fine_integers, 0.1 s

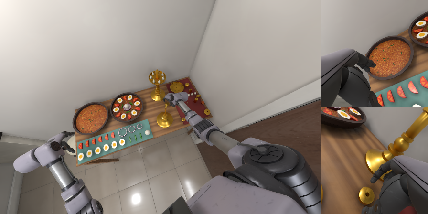R 555 -355 847, -1 9 -100, 98 20 1, 33, tips 15 13 124, 23 79 126, 5 44 74, -11 40 66, -27 37 59. L 583 362 1063, -7 -3 -100, -99 11 7, 96, tips 15 12 123, 26 -105 124, 5 -106 125, -16 -106 122, -40 -102 103. Base. Camera 210 -34 1744, 35 -24 -91, -57 -82 0
55540,-35464,84706,-19488,-23853,-941,3349,1495,1272,12414,2336,7875,12561,500,4367,7431,-1130,3995,6565,-2701,3743,5936,58334,36161,106311,20437,-22897,-362,9600,1503,1200,12308,2592,-10544,12443,500,-10620,12530,-1612,-10634,12168,-3972,-10202,10318,0,0,0

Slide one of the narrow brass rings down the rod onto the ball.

55547,-35317,83558,-19499,-23866,-931,2927,1494,1487,12414,2301,7579,12560,500,4375,7392,-1148,4020,6557,-2724,3735,5941,58378,36111,106323,20434,-22896,-350,9600,1500,1195,12310,2592,-10540,12444,500,-10617,12530,-1612,-10633,12168,-3972,-10201,10319,-4,-6,-1
